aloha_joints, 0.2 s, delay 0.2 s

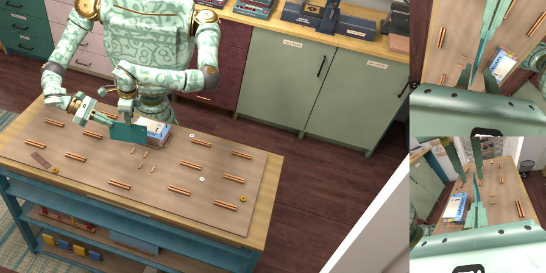R joints 41 26 -30 96 120 -89 -29, 479 -47 179, -3 90 -43, 100 3 0, 3. L joints 88 14 -76 89 128 -127 31, 475 30 212, -2 -1 -100, -100 -7 2, 30. Torso joints 358. Base. Camera 1431 346 1166, -70 -2 -72, -13 99 10
[1.536, 0.253, -1.325, 1.547, 2.231, -2.216, 0.547, 0.27, 0.709, 0.453, -0.527, 1.670, 2.097, -1.560, -0.506, 0.02, 0.358, 0.000, 0.000, 0.000]

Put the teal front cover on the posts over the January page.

[1.615, 0.441, -1.370, 1.625, 2.466, -2.152, 0.858, 0.27, 0.709, 0.461, -0.548, 1.667, 2.126, -1.554, -0.432, 0.00, 0.358, 0.000, 0.000, 0.000]
